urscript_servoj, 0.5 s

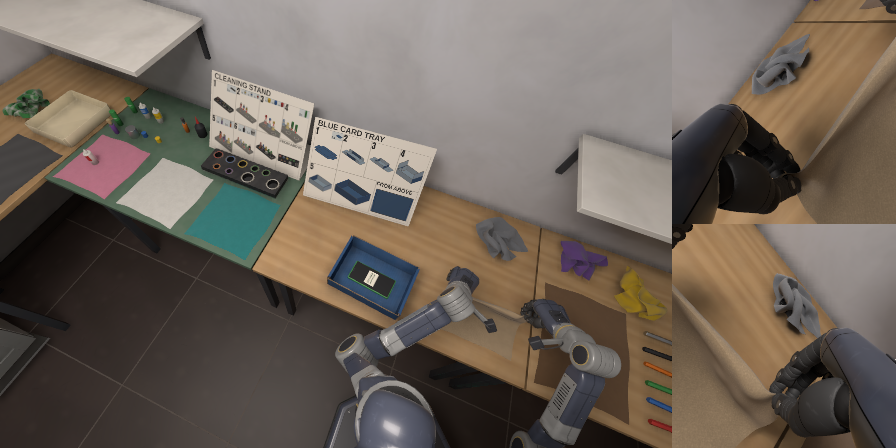R joints -2 19 -1 112 9 -88 -13, 503 -148 92, 13 -1 -99, 94 32 13, 0, tips 15 47 122, 21 57 126, 4 55 125, -12 51 121, -27 52 109. L joints 24 31 -54 106 12 -80 16, 512 56 79, 15 0 -99, -92 37 -14, 0, tips 15 -39 125, 21 -52 126, 5 -50 127, -13 -47 121, -28 -49 109. Torso joints 500. Base. Camera 61 334 1004, 48 15 -86, 37 -93 5
servoj([-0.0283, 0.3359, -0.0187, 1.9603, 0.1599, -1.5331, -0.2311]) # right
rq_move(255) # right
set_thumb([0.015, 0.047, 0.122]) # right
set_index([0.021, 0.057, 0.126]) # right
set_middle([0.004, 0.055, 0.125]) # right
set_ring([-0.012, 0.051, 0.121]) # right
set_little([-0.027, 0.052, 0.109]) # right
servoj([0.4199, 0.5364, -0.9406, 1.8528, 0.2145, -1.3932, 0.2805]) # left
rq_move(255) # left
set_thumb([0.015, -0.039, 0.125]) # left
set_index([0.021, -0.052, 0.126]) # left
set_middle([0.005, -0.050, 0.127]) # left
set_ring([-0.013, -0.047, 0.121]) # left
set_little([-0.028, -0.049, 0.109]) # left
set_torso([0.500])
set_base([0.000, 0.000, 0.0000])

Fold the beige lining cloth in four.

servoj([-0.0296, 0.2327, -0.0225, 2.0922, 0.1498, -1.5099, -0.2364]) # right
set_thumb([0.018, 0.061, 0.116]) # right
set_index([0.020, 0.044, 0.121]) # right
set_middle([0.004, 0.050, 0.123]) # right
set_ring([-0.012, 0.050, 0.121]) # right
servoj([0.4863, 0.4412, -1.0117, 1.9830, 0.1191, -1.3993, 0.2705]) # left
set_thumb([0.017, -0.063, 0.115]) # left
set_index([0.020, -0.040, 0.121]) # left
set_middle([0.005, -0.041, 0.122]) # left
set_little([-0.028, -0.050, 0.109]) # left
set_base([0.000, 0.000, 0.0001])
